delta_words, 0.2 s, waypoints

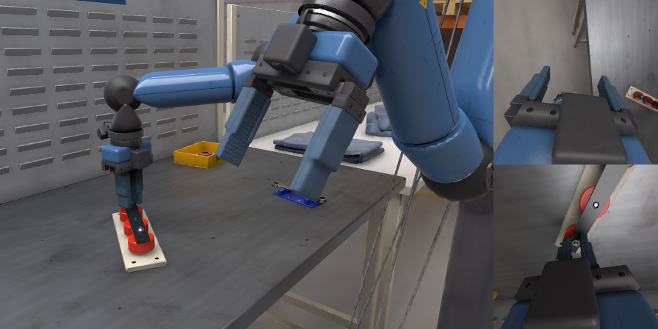R -239 331 838, 0 100 0, -53 0 -85, 21. L 20 107 363, -42 86 -29, -62 -4 78, 94. Base. Camera 391, 1 28 96, 100 -2 0

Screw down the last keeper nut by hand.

R right 0 tipaway 0 close 21 L right 0
